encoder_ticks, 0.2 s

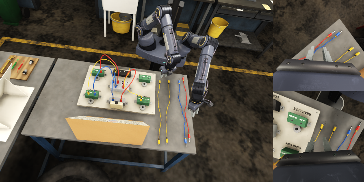R joints -54 55 -24 80 4 71 -2, 414 72 135, -16 -11 -98, -60 80 0, 28. L joints 1 53 -6 55 -35 62 -115, 666 338 131, 18 28 -94, 84 -54 0, 28. Torso joints 581. Base. Camera 1304 8 1108, -57 -8 -82, -28 95 10
1439,2675,1779,2959,2089,2855,2029,28,2062,2646,1981,2679,1654,2749,741,28,581,0,0,2048

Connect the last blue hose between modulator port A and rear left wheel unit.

1437,2721,1782,2900,2117,2929,2092,28,2057,2646,1977,2697,1609,2681,691,28,581,0,0,2048
